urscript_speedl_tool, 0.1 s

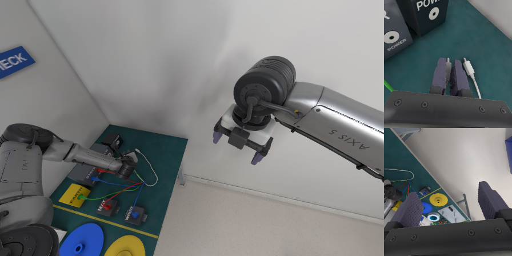R 114 297 191, 0 100 0, 82 0 -58, 94. L -372 698 393, -38 55 75, 89 -1 46, 11. Base. Camera 749, 0 76 65, 100 0 0

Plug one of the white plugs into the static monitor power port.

speedl(in_tool([0.000, 0.000, 0.000, 0.00, 0.00, 0.00]), a=5) # right
rq_move(0) # right
speedl(in_tool([0.037, -0.057, -0.003, 0.84, 0.02, -0.51]), a=5) # left
rq_move(255) # left
set_base([0.000, 0.000, 0.00])
